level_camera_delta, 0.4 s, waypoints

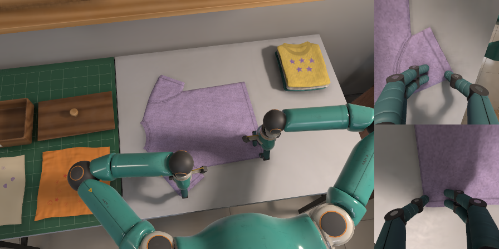R 274 1119 423, 1 100 0, -19 0 98, 28, tips 0 -23 145, 12 22 147, -12 22 147. L -13 1115 288, 0 100 0, 19 0 -98, 29, tips 0 24 145, 12 -23 147, -12 -23 147. Base. Camera 1140, 0 91 42, 100 0 0

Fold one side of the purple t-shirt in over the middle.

R500502500t500500501i500501500m500501500 L500502500500500500501t500500501i500500500m500500500 B500500500
